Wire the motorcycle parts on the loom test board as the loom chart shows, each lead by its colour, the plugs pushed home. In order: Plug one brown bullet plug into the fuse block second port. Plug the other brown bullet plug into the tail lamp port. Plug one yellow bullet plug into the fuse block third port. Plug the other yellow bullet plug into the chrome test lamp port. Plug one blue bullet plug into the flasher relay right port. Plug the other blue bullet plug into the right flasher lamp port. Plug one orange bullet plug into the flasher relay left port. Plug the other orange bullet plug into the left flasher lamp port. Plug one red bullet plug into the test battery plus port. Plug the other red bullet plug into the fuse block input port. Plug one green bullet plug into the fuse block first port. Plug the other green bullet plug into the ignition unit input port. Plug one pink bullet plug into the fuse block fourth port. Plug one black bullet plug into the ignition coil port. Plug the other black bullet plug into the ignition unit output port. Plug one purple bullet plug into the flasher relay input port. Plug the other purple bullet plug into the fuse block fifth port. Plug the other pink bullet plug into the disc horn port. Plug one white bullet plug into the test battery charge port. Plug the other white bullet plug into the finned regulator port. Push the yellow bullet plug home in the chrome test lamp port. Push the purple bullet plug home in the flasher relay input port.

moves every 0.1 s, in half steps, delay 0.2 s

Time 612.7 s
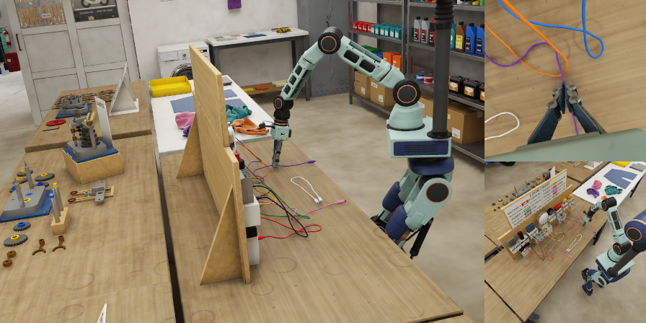C520 R518706803480598496479499598002e581571776

R498494505500476500500
R499494504500470500500
R498494507500468500500
R496494508500466500500
R496494508498464501500
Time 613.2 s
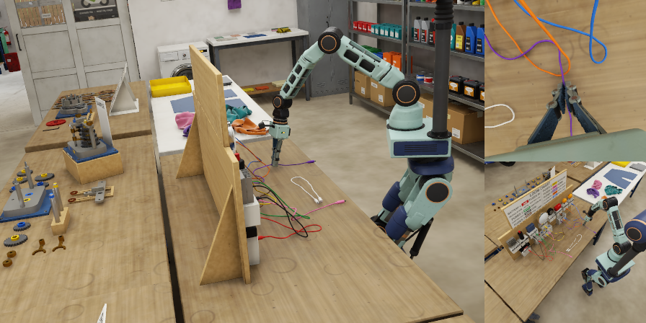C520 R517705804481598493461499592002e582571781

R497494510498464501500
R500496511500464500500
R499500509500464500500
R499502509500466500500
R500504511500466500500
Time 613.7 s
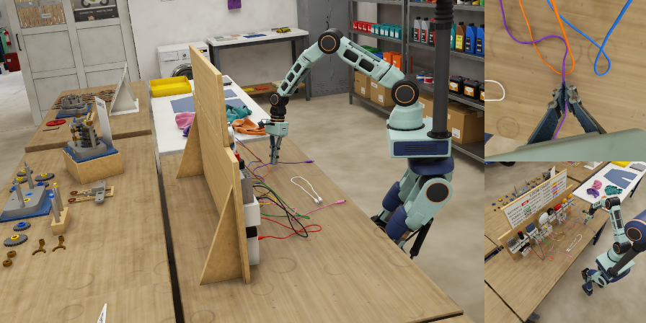C520 R517703806485598486432500573002e583574788

R501504508500464500500
R501506508500464500500
R500506506500464500500
R502506506500466500500
R502506506500470500500e494514506
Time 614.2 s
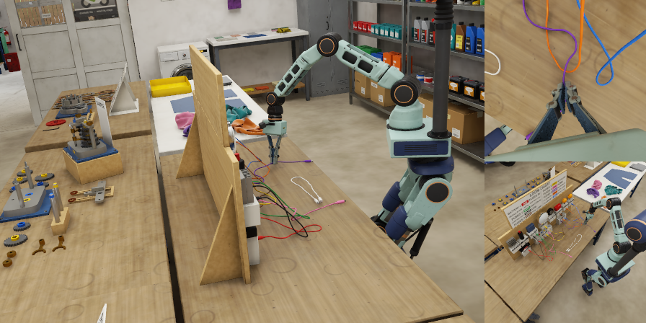C520 R517704809491598482411500546002e583578793

R499504504500476500500
R501504502500482500500
R501504502501488502500
hold
hold
